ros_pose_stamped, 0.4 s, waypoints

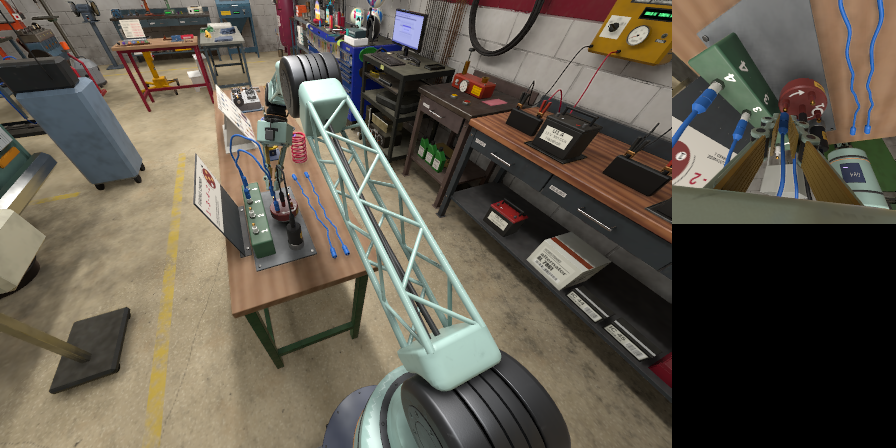R 922 125 963, -49 29 -82, -52 -85 0, 17. Camera 55 181 1585, 65 -25 -72, -36 -93 0
pose: {position: {x: 0.9222, y: 0.1247, z: 0.9628}, orientation: {x: -0.918, y: 0.259, z: 0.288, w: 0.079}}
gripper: {position: 0.0173}

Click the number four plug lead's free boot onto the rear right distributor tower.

pose: {position: {x: 0.9208, y: 0.1241, z: 0.9505}, orientation: {x: -0.919, y: 0.255, z: 0.289, w: 0.078}}
gripper: {position: 0.0000}
